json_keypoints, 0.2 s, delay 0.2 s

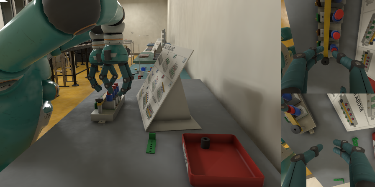R 391 -162 139, 0 1 -100, 78 -63 0, 26, tips 0 -22 145, 12 21 147, -12 21 147. L 358 -16 116, 2 -1 -100, 95 -30 2, 20, tips 0 19 144, 12 -18 147, -12 -19 147. Base. Camera 321 -855 317, 21 94 -27, 98 -22 -2
{"right": {"points": [390.9, -162.9, 258.7, 373.5, -147.8, 138.7, 409.1, -176.6, 138.6], "thumb": [0.0, -22.0, 145.2], "index": [11.5, 21.1, 146.6], "middle": [-11.5, 20.6, 146.5]}, "left": {"points": [355.5, -14.7, 236.3, 377.1, -22.5, 116.8, 338.5, -10.4, 115.9], "thumb": [0.0, 18.7, 144.3], "index": [11.5, -18.4, 146.6], "middle": [-11.5, -19.4, 147.1]}, "base": [0.0, 0.0, 0.000]}

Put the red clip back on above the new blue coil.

{"right": {"points": [386.8, -155.4, 257.5, 369.1, -138.9, 137.5, 405.3, -170.4, 137.4], "thumb": [0.0, -22.6, 145.2], "index": [11.5, 21.4, 146.6], "middle": [-11.5, 22.6, 146.5]}, "left": {"points": [357.5, -10.6, 252.4, 382.2, -19.9, 132.5, 333.5, -2.0, 132.3], "thumb": [0.0, 26.3, 146.3], "index": [11.5, -22.5, 146.5], "middle": [-11.5, -22.4, 146.1]}}
